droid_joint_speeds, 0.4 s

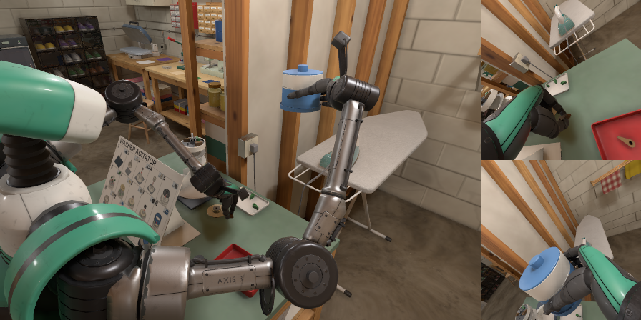R joints 81 39 -31 78 88 -66 58, 625 -152 523, 8 93 -37, 100 -9 -1, 91, tips 15 -11 123, 20 96 126, 3 95 126, -13 93 122, -28 94 107. L joints 113 10 -117 105 67 -79 116, 459 -27 141, 0 4 -100, -96 -29 -1, 0, tips 15 -34 124, 16 -53 126, 6 -44 65, -10 -42 58, -22 -41 52. Torso joints 293. Base. Camera -12 -541 738, 61 61 -50, 71 -71 0

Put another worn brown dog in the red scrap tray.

[0.01, 0.00, 0.00, -0.01, 0.00, 0.00, 0.00, 0.21, -0.004, 0.000, 0.000, 0.000, 0.000, 0.000, 0.000, 0.000, 0.000, 0.000, 0.000, 0.000, 0.000, 0.000, 0.000, -0.39, -0.48, 0.06, -0.23, -0.06, -0.35, 0.68, 1.00, 0.000, 0.000, 0.000, 0.000, 0.000, 0.000, 0.000, 0.000, 0.000, 0.000, 0.000, 0.000, 0.000, 0.000, 0.000, -0.003, 0.000, 0.000, 0.000]
